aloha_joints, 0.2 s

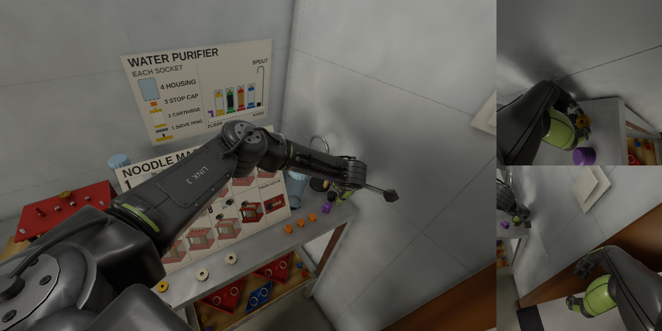R joints 128 68 -95 119 92 -82 42, 423 -261 1181, 0 0 -100, 98 18 0, 34, tips 15 22 125, 24 72 126, 7 71 125, -10 40 66, -22 39 59. L joints 86 8 -114 60 59 -52 72, 649 46 853, 0 8 -100, -100 -1 -1, 10, tips 15 -28 124, 15 -62 125, 7 -44 65, -10 -41 58, -21 -40 52. Torso joints 432. Base. Head 34 41. Camera 94 44 1409, 62 42 -66, 55 -83 0
[1.507, 0.137, -1.991, 1.050, 1.025, -0.915, 1.252, 0.10, 0.015, -0.028, 0.124, 0.015, -0.062, 0.125, 0.007, -0.044, 0.065, -0.010, -0.041, 0.058, -0.021, -0.040, 0.052, 2.238, 1.188, -1.662, 2.079, 1.614, -1.428, 0.740, 0.36, 0.015, 0.022, 0.125, 0.024, 0.072, 0.126, 0.007, 0.071, 0.125, -0.010, 0.040, 0.066, -0.022, 0.039, 0.059, 0.432, 0.000, 0.000, 0.000, 0.586, 0.720]

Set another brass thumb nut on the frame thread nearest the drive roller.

[1.595, 0.160, -1.983, 1.115, 1.092, -0.964, 1.228, 0.00, 0.016, -0.045, 0.119, 0.019, -0.045, 0.119, 0.007, -0.044, 0.063, -0.010, -0.041, 0.058, -0.021, -0.040, 0.051, 2.243, 1.186, -1.659, 2.074, 1.619, -1.433, 0.738, 0.36, 0.015, 0.022, 0.125, 0.024, 0.072, 0.126, 0.006, 0.072, 0.125, -0.010, 0.040, 0.066, -0.021, 0.039, 0.060, 0.429, 0.000, 0.000, 0.000, 0.584, 0.720]
